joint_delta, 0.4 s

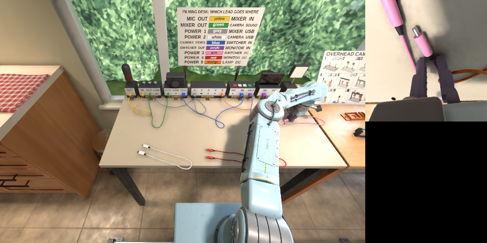R joints 14 86 -82 53 49 105 161, 608 -416 816, 0 0 -100, 99 17 0, 15. Torso joints 484. Base. Head 0 49. Camera 18 185 1469, 66 0 -75, 0 -100 0

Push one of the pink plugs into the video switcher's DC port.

R504457499487447541489501 B500500500 E499500
